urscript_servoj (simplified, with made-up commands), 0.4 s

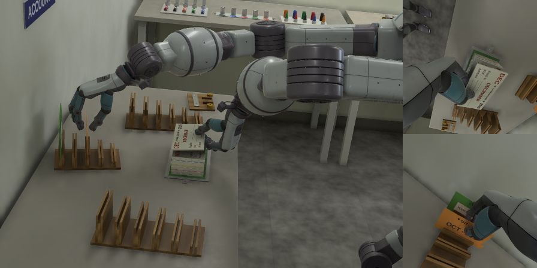R joints 110 17 -84 57 51 -45 40, 1057 -9 121, 22 6 -97, 95 20 23, 15, tips 21 40 153, 34 75 155, 9 76 155. L joints 133 31 -121 116 61 -39 -113, 723 -54 97, 73 -58 -36, 36 -12 92, 0, tips 21 -48 152, 29 -66 154, 6 -66 154. Torso joints 406. Base. Camera 710 1671 907, 1 -91 -42, -100 -5 8
right: servoj([1.9215, 0.3007, -1.4612, 0.9953, 0.8951, -0.7859, 0.7039])
right: rq_move(223)
right: set_thumb([0.021, 0.040, 0.153])
right: set_index([0.034, 0.075, 0.155])
right: set_middle([0.009, 0.076, 0.155])
left: servoj([2.3174, 0.5336, -2.1161, 2.0164, 1.0711, -0.6868, -1.9739])
left: rq_move(255)
left: set_thumb([0.021, -0.048, 0.152])
left: set_index([0.029, -0.066, 0.154])
left: set_middle([0.006, -0.066, 0.154])
set_torso([0.406])
set_base([0.000, 0.000, 0.0000])

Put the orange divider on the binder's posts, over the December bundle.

right: rq_move(224)
right: set_index([0.035, 0.076, 0.154])
left: servoj([2.3153, 0.5363, -2.1173, 2.0193, 1.0659, -0.6877, -1.9718])
left: set_thumb([0.026, -0.081, 0.137])
left: set_index([0.029, -0.041, 0.142])
left: set_middle([0.007, -0.055, 0.148])
set_base([0.000, 0.000, -0.0003])
